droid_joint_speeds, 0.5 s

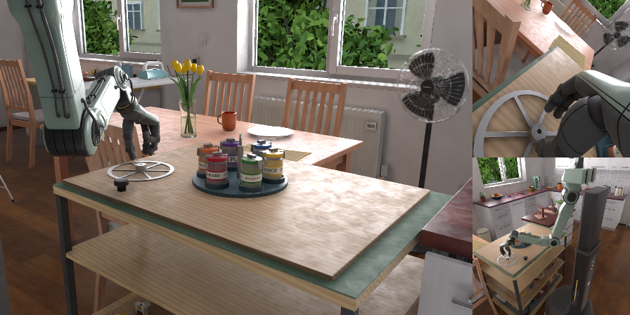R joints -43 12 96 -19 -76 30, 533 352 75, 0 -1 -100, 98 20 0, 48, tips 19 23 149, 31 90 150, 8 90 150, -13 49 80. Torso joints 772. Base. Camera -305 -811 457, 71 65 -27, 67 -74 1

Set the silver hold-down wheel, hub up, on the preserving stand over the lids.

[0.00, 0.00, -0.02, 0.00, 0.02, 0.01, 0.58, 0.000, 0.000, 0.000, 0.000, 0.000, 0.000, 0.000, 0.000, 0.000, 0.000, 0.000, 0.000, 0.000, 0.000, 0.000, 0.000]
